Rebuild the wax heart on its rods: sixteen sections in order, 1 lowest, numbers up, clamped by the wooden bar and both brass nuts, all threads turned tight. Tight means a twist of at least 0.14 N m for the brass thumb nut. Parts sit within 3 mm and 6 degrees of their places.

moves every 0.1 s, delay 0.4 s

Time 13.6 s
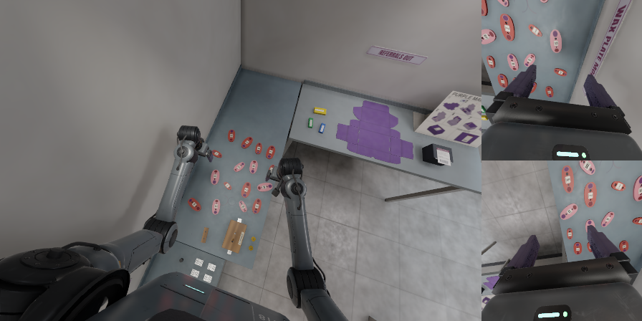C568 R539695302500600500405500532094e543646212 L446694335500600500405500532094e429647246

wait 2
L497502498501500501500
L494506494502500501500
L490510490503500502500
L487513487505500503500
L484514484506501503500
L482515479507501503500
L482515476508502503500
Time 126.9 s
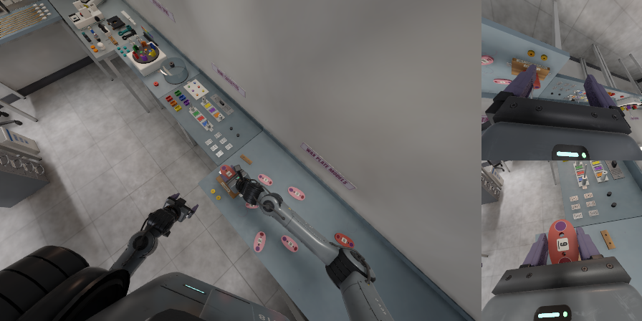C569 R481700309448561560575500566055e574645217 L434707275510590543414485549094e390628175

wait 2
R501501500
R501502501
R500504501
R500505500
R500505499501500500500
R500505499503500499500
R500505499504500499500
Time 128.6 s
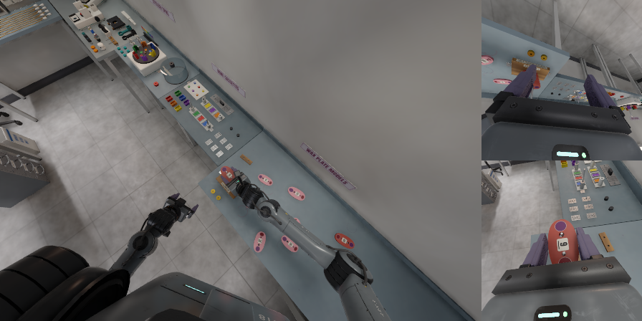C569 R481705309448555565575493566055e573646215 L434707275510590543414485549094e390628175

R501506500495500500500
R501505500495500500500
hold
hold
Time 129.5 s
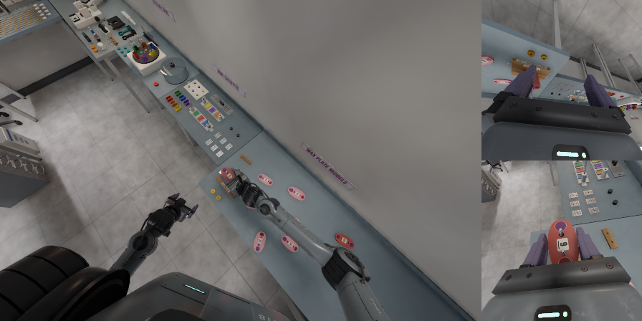C569 R481709309448558562575496566055e571646216 L434707275510590543414485549094e390628175

R500524500
R500516500500500500515
R501508500
hold
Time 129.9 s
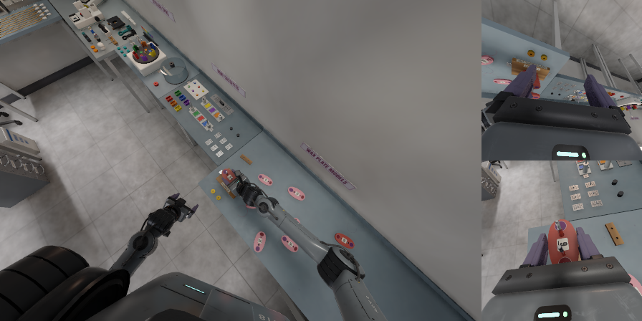C569 R481718310448561560575499566055e567647218 L434707275510590543414485549094e390628175

hold
hold
hold
hold
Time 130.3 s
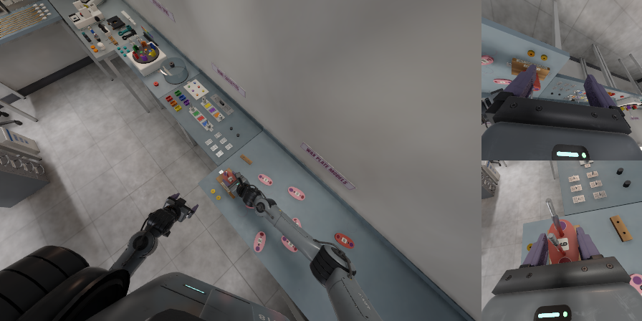C569 R481726310447561560575500566055e563647219 L434707275510590543414485549094e390628175

hold
R506495492
R515489483
R526486473500501500500e534501471
R534483469500504500500
R543487469500512500500
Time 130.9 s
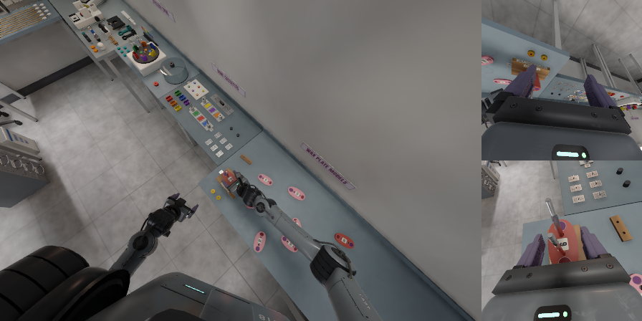C569 R481726310448561560575500566070e563647219 L434707275510590543414485549094e390628175

R551493473500521500500
R554499476500527501500
R555502479501530501500
R556504480501532500500
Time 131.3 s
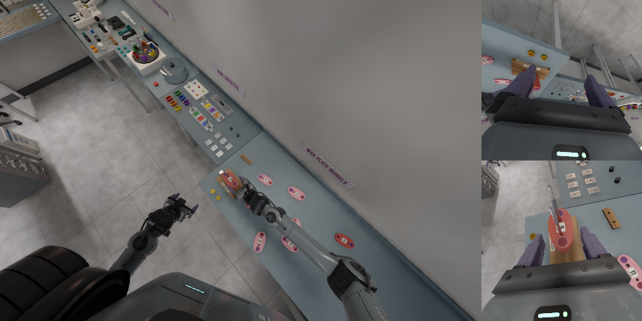C569 R491719299449561561577500564070e577647207 L434707275510590543414485549094e390628175

R557505479500532500500
R558505478500532500500
R558505478500533499500
R557506476500533499500
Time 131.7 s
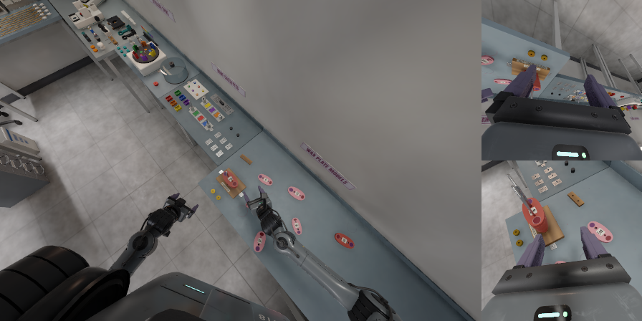C569 R514718288474561575595500532070e585646188 L434707275510590543414486549094e390628175

R557506475500532500500
R558506475500532500500
R558506475500532499500
R556507474500533499500
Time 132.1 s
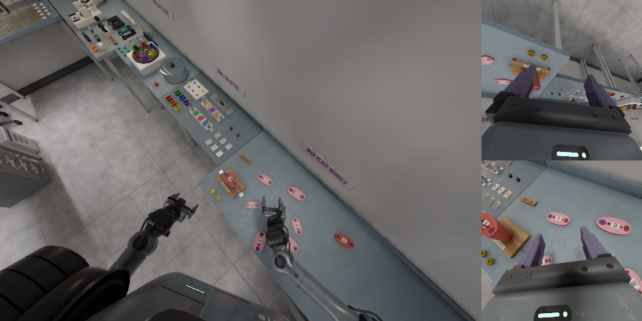C569 R539719278512561578599500485070e581647175 L434707275510590543414486549094e390628175

R555507472500533500500
R555508471500532500500
R555508471499532499500
R554509471499532500500
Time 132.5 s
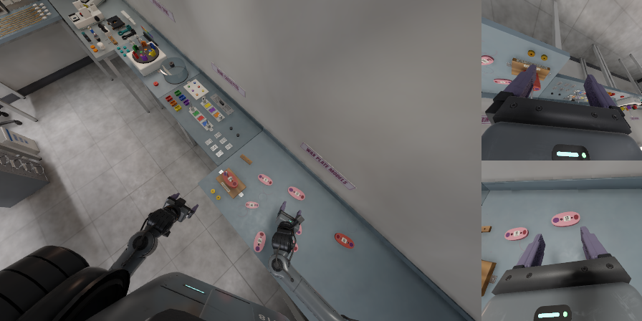C569 R561722269542561567584500446070e575649170 L434707275510590543414485549094e390628175

R552509472500532500500e483506513
R553509471500532500500e481507516
R551510470500532500500
R551511470500532500500
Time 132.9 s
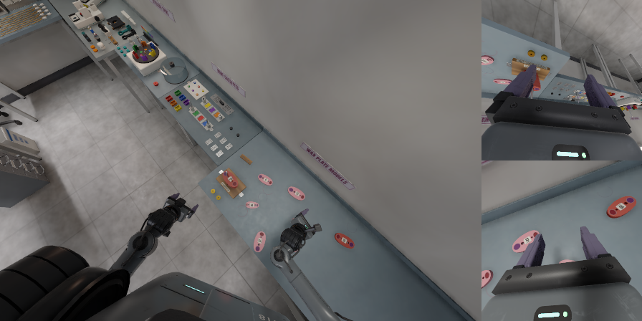C569 R588725255571561536545500411070e569651170 L434707275510590543414485549094e390628175

R550510471499531500500
R545510473499529500500
R539509476500526500500e511496533
R528507482500519501500
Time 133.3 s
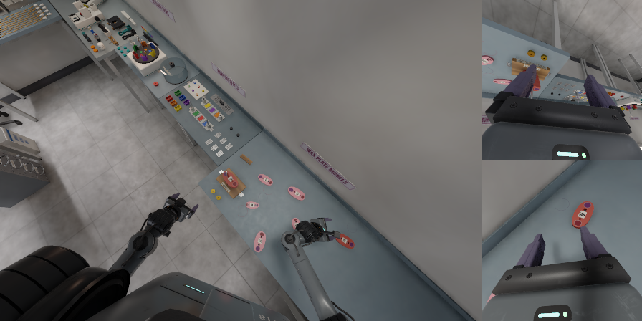C569 R611729242579561499499501400070e563654177 L434707275510590543414485549094e390628175

R519503488500513501500
R508502495
R502501499500502500500
hold
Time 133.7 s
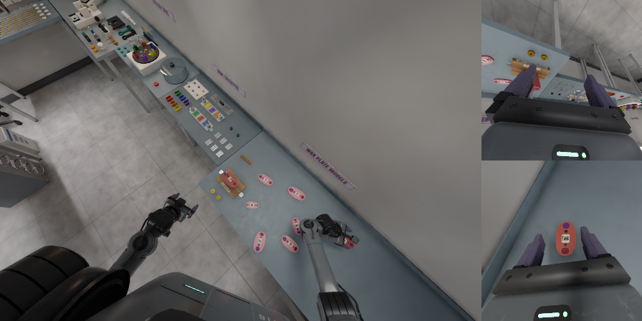C569 R631734230571561466456500410070e566653191 L434707275510590543414485549094e390628175

hold
R500509501
R500518501
R500524500
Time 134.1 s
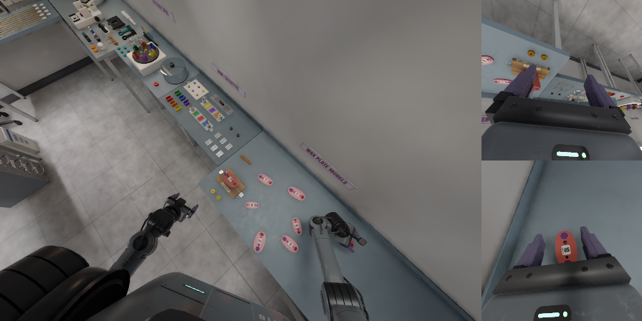C569 R636735227566562457446500416070e568652196 L434707275510590543414485549094e390628175

R500525500500500500460
R499521500500500500460
R499515501501499500460
R500508501
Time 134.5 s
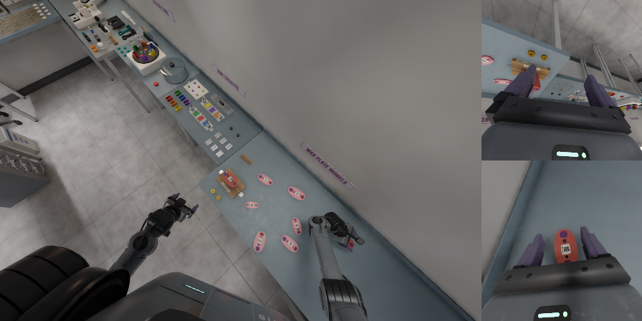C569 R636739227566562457446500416070e567652199 L434707275510590543414485549094e390628175

R500503500500500500500
R501501501500500500460
R501501501501500500460
R501501500501500500490
